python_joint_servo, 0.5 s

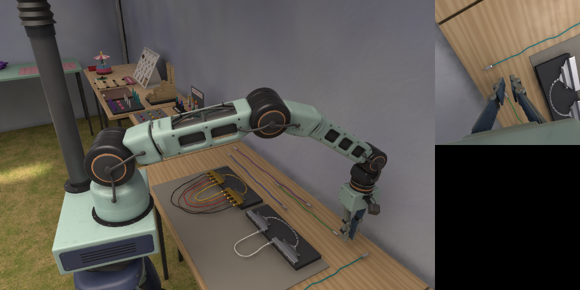R joints 10 71 9 53 -10 57 86, 685 -72 81, -1 0 -100, -100 -4 1, 16. Torso joints 446. Base. Camera 90 -649 791, 25 85 -47, 96 -28 -1
arm.servo_j([0.178, 1.243, 0.155, 0.921, -0.175, 0.999, 1.504])
arm.gripper.move(0.016)
torso.move(0.446)
base.move(0.000, 0.000, 0.000)

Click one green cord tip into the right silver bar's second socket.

arm.servo_j([0.179, 1.241, 0.155, 0.924, -0.175, 0.997, 1.504])
base.move(0.026, -0.059, 0.166)
